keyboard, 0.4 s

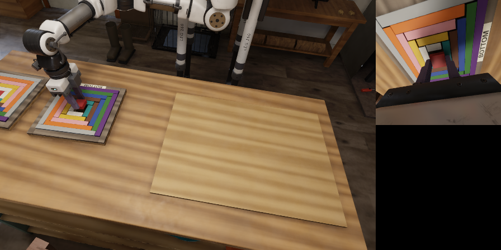R -348 585 539, 11 99 -2, 11 0 99, 34. Base. Camera 641, 5 79 61, 100 -6 0

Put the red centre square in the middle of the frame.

> d1 f2 s3 x9
